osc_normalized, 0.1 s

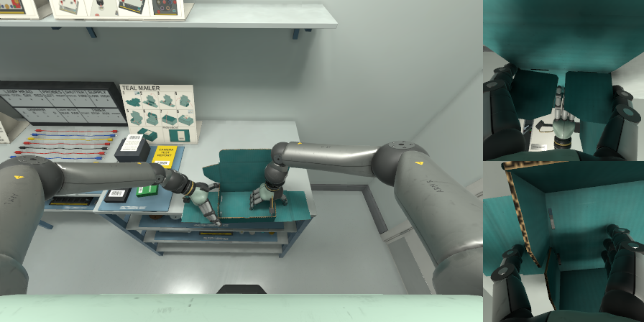R 500 -113 868, 0 1 -100, 1 100 1, 126, tips 0 -73 145, 23 71 147, 0 70 147, -23 70 147. L 493 88 880, -5 -71 -70, 100 -6 -1, 126, tips 0 83 140, 23 -76 145, 0 -85 140, -23 -99 131. Base. Head 0 52. Camera 128 2 1640, 61 0 -79, 0 -100 0

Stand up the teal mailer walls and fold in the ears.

[0.000, 0.000, 0.000, 0.000, 0.000, 0.000, -0.75, 0.000, 0.000, 0.000, 0.000, 0.000, 0.000, 0.000, 0.000, 0.000, 0.000, 0.000, 0.000, 0.000, 0.000, 0.000, 0.000, 0.000, 0.000, -0.99, 0.000, -0.027, 0.014, 0.000, 0.030, 0.002, 0.000, 0.023, 0.009, 0.000, 0.025, 0.011, 0.000, 0.000, 0.000, 0.000, 0.000]
